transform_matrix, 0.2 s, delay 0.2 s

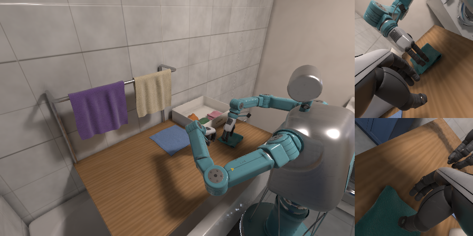R 445 59 55, 0 -14 -99, -7 99 -14, 47, tips 15 16 124, 21 78 126, 4 78 126. L 462 230 102, 2 -24 -97, -8 97 -24, 28, tips 15 -25 124, 21 -68 125, 4 -69 125. Base. Camera -18 922 762, 64 -57 -51, -67 -74 -1
right matrix: -0.997 -0.072 0.003 0.445 -0.072 0.987 -0.142 0.059 0.008 -0.142 -0.990 0.055; gripper: 0.047; thumb: 0.015 0.016 0.124; index: 0.021 0.078 0.126; middle: 0.004 0.078 0.126
left matrix: -0.997 -0.075 0.022 0.462 -0.078 0.968 -0.240 0.230 -0.003 -0.241 -0.971 0.102; gripper: 0.028; thumb: 0.015 -0.025 0.124; index: 0.021 -0.068 0.125; middle: 0.004 -0.069 0.125
base: 0.000 0.000 0.000

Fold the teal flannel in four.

right matrix: -0.997 -0.071 0.011 0.444 -0.072 0.979 -0.192 0.067 0.002 -0.193 -0.981 0.022; index: 0.021 0.077 0.126; middle: 0.004 0.077 0.126
left matrix: -0.997 -0.075 0.022 0.462 -0.078 0.967 -0.241 0.230 -0.003 -0.242 -0.970 0.102; index: 0.021 -0.069 0.125; middle: 0.004 -0.068 0.125
